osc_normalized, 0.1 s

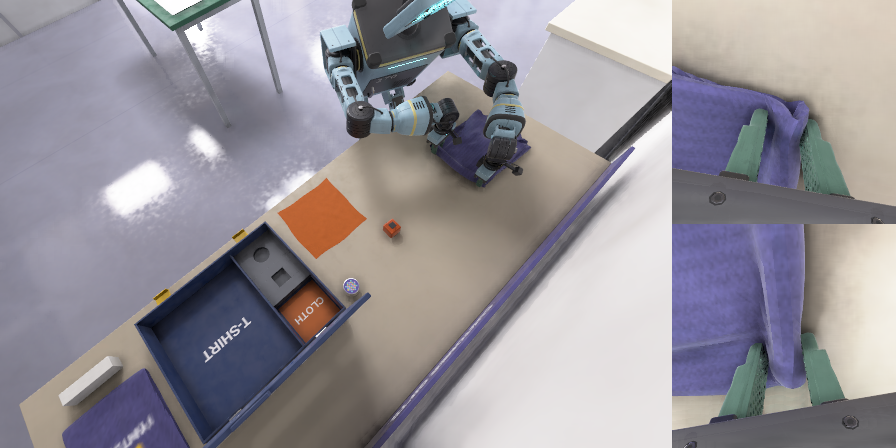R 469 38 820, -3 9 -100, 43 -90 -9, 29. L 675 128 819, -5 9 -99, 43 -90 -10, 28. Base. Camera 1173 -563 1850, -44 8 -89, 31 95 -6

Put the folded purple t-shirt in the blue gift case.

[0.000, 0.003, 0.004, -0.012, -0.010, 0.000, 0.62, -0.004, -0.001, -0.002, -0.021, -0.005, 0.001, 0.62, 0.000, 0.000, 0.000]
